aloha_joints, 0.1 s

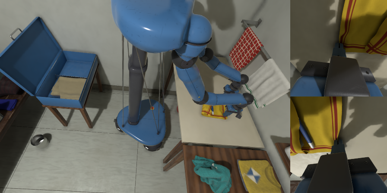R joints -4 28 68 0 -99 -83, 584 -175 295, -7 0 -100, 100 -4 -7, 3. L joints -21 46 34 1 -84 -81, 620 0 294, -6 1 -100, -98 21 6, 2. Torso joints 666. Base. Camera -110 -730 1215, 6 58 -81, 99 4 10
[-0.375, 0.810, 0.594, 0.014, -1.465, -1.406, 0.02, -0.077, 0.483, 1.180, 0.008, -1.729, -1.453, 0.03, 0.666, 0.000, 0.000, 0.000]

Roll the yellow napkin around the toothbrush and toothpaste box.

[-0.376, 0.797, 0.627, 0.010, -1.480, -1.404, 0.01, -0.079, 0.475, 1.197, 0.005, -1.732, -1.443, 0.05, 0.666, 0.000, 0.000, 0.000]
